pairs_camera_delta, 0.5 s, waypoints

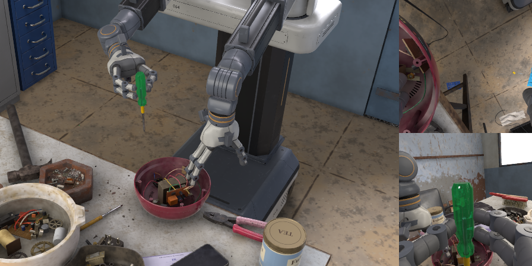R -141 -104 1383, 37 58 -72, -93 23 -29, 15, tips 0 -17 145, 12 15 146, -12 15 146. L 43 88 1418, -5 79 61, 87 -27 42, 126, tips 0 75 145, 12 -74 146, -12 -74 147. Camera 1753, 6 -80 -60

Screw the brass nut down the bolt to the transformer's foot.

R: position x=+54 y=+68 z=-80 rotation rx=-1.9 ry=-2.0 rz=+3.8 grip=-15 thumb thumb_x=+0 thumb_y=+22 thumb_z=-10 index index_x=+0 index_y=-16 index_z=-6 middle middle_x=+0 middle_y=-16 middle_z=-7 | L: position x=+4 y=+4 z=-5 rotation rx=-0.1 ry=+1.6 rz=+1.2 thumb thumb_x=+0 thumb_y=+0 thumb_z=+0 index index_x=+0 index_y=+1 index_z=+0 middle middle_x=+0 middle_y=+0 middle_z=+0
